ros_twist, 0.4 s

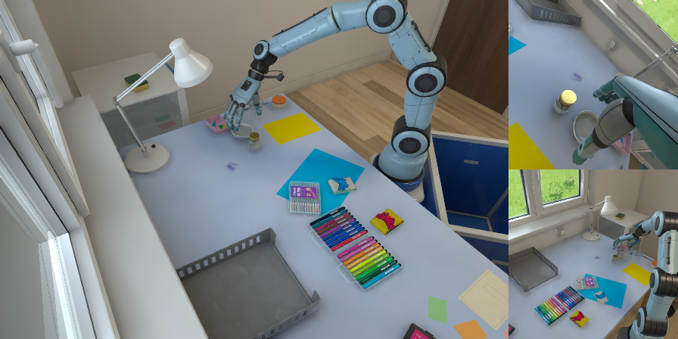R 870 34 90, 0 0 -100, 50 87 0, 114, tips 18 -13 147, 25 124 149, 5 124 149, -15 125 145, -33 123 122. Camera 567 1115 903, 18 -70 -70, -97 -24 -1

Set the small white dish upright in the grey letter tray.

twist: {linear: {x: 0.038, y: -0.016, z: -0.097}, angular: {x: 0.00, y: 0.00, z: 0.00}}
gripper: {position: 0.107}
thumb: {thumb_x: 0.000, thumb_y: 0.011, thumb_z: 0.002}
index: {index_x: 0.000, index_y: -0.009, index_z: 0.001}
middle: {middle_x: 0.000, middle_y: -0.009, middle_z: 0.000}
ring: {ring_x: 0.000, ring_y: -0.009, ring_z: 0.000}
little: {little_x: 0.000, little_y: -0.004, little_z: 0.002}
